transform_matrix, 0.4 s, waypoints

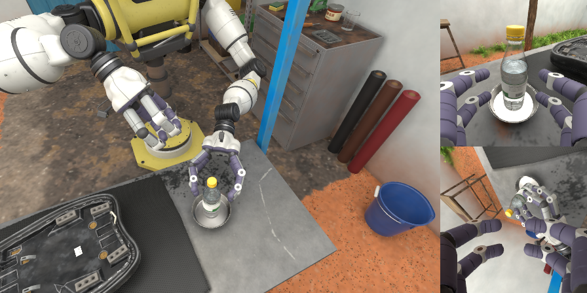R 738 -362 340, 68 25 -69, -70 48 -52, 44, tips 29 -35 211, 29 35 211, -29 34 210, -29 -34 211. L 862 -301 113, 59 -74 -31, -78 -62 0, 107, tips 29 67 234, 29 -66 234, -29 -66 234, -29 66 234. Camera 1187 -604 868, -47 47 -75, 67 74 4
right matrix: -0.203 -0.704 0.680 0.738 -0.839 0.483 0.250 -0.362 -0.505 -0.520 -0.689 0.340; gripper: 0.044; thumb: 0.029 -0.035 0.211; index: 0.029 0.035 0.211; middle: -0.029 0.034 0.210; ring: -0.029 -0.034 0.211
left matrix: 0.192 -0.783 0.592 0.862 -0.241 -0.622 -0.745 -0.301 0.951 0.000 -0.308 0.113; gripper: 0.107; thumb: 0.029 0.067 0.234; index: 0.029 -0.066 0.234; middle: -0.029 -0.066 0.234; ring: -0.029 0.066 0.234

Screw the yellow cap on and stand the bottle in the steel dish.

right matrix: -0.204 -0.705 0.680 0.738 -0.839 0.483 0.249 -0.362 -0.504 -0.520 -0.690 0.340; gripper: 0.045; middle: -0.029 0.034 0.211; ring: -0.029 -0.035 0.211
left matrix: 0.192 -0.786 0.587 0.819 -0.241 -0.618 -0.749 -0.247 0.951 0.003 -0.308 0.140; gripper: 0.110; thumb: 0.029 0.068 0.234; index: 0.029 -0.067 0.234; middle: -0.029 -0.068 0.234; ring: -0.029 0.068 0.234
